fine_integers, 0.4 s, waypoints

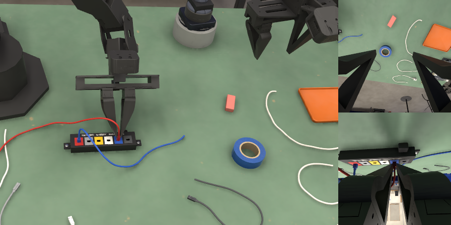R 270 -277 835, 72 -15 -68, 20 98 -1, 5. L 288 -5 995, 4 2 -100, 1 100 2, 66. Camera 808 -504 1528, -59 35 -73, 37 92 15
26963,-27736,83470,2326,23056,-1093,535,28787,-510,99506,84,31023,312,6600

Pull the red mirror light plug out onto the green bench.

27155,-27625,84548,2447,22911,-914,0,28788,-511,99511,79,31026,325,6600
